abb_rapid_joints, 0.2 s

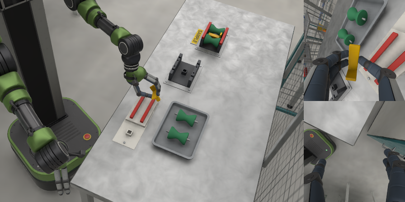R joints 4 33 48 20 -114 30, 596 -222 94, 4 1 -100, 84 -54 3, 126, tips 0 -75 146, 12 74 147, -12 74 147. L joints 1 -8 99 10 -74 41, 537 255 105, 68 33 -66, -36 -63 -69, 16, tips 0 15 144, 12 -18 146, -12 -18 146. Torso joints 816. Base. Camera 1127 -413 1173, -41 47 -78, 67 74 9
T_ROB_R: MoveAbsJ [4.2,32.9,47.7,20.0,-113.7,30.4], vmax, fine, tool0;
T_ROB_R: g_MoveTo 126.1;
T_ROB_R: Set_thumb [0.0,-74.9,145.6];
T_ROB_R: Set_index [11.5,73.6,146.7];
T_ROB_R: Set_middle [-11.5,73.6,146.7];
T_ROB_L: MoveAbsJ [0.9,-8.1,99.3,9.6,-74.2,41.4], vmax, fine, tool0;
T_ROB_L: g_MoveTo 16.1;
T_ROB_L: Set_thumb [0.0,15.2,143.6];
T_ROB_L: Set_index [11.5,-18.0,146.0];
T_ROB_L: Set_middle [-11.5,-18.0,146.0];
Set_torso [816.0];
Set_base [0.0,0.0,0.0];

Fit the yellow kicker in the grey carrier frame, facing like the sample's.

T_ROB_R: MoveAbsJ [4.2,32.9,47.6,20.0,-113.6,30.4], vmax, fine, tool0;
T_ROB_L: MoveAbsJ [6.2,-9.9,100.1,1.2,-75.8,19.3], vmax, fine, tool0;
T_ROB_L: g_MoveTo 1.5;
T_ROB_L: Set_thumb [0.0,-1.3,136.3];
T_ROB_L: Set_index [11.5,-1.8,140.2];
T_ROB_L: Set_middle [-11.5,-1.7,140.2];
Set_base [0.1,-0.2,0.0];
